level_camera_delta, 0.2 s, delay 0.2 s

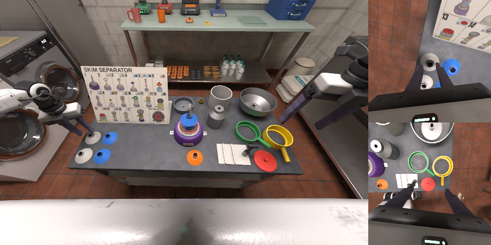R 399 340 244, 0 100 0, 98 0 -20, 104. L -493 526 320, 0 100 0, 93 0 36, 41. Base. Camera 589, 0 81 58, 100 0 0

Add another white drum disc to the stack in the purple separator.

R500500500 L500502500500499500500
